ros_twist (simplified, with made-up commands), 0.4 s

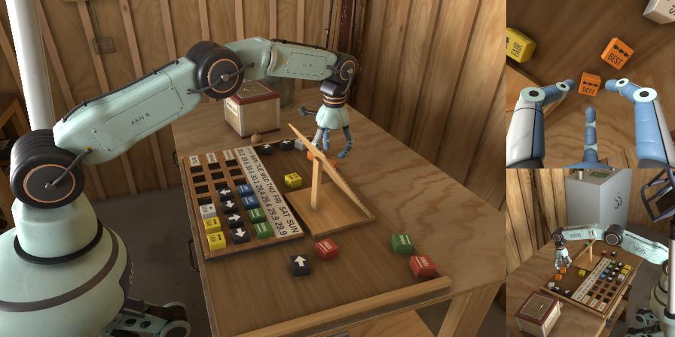R 642 162 74, 0 1 -100, 95 30 0, 52, tips 0 -34 146, 29 17 147, -29 17 146. Base. Camera 200 -645 586, 21 82 -53, 96 -27 -4

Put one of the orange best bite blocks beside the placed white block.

twist: {linear: {x: 0.001, y: 0.000, z: -0.005}, angular: {x: 0.00, y: 0.00, z: 0.00}}
gripper: {position: 0.052}
thumb: {thumb_x: 0.000, thumb_y: 0.000, thumb_z: 0.000}
index: {index_x: 0.000, index_y: 0.000, index_z: 0.000}
middle: {middle_x: 0.000, middle_y: 0.000, middle_z: 0.000}
cmd_vel: {linear: {x: 0.000, y: 0.000}, angular: {z: 0.000}}
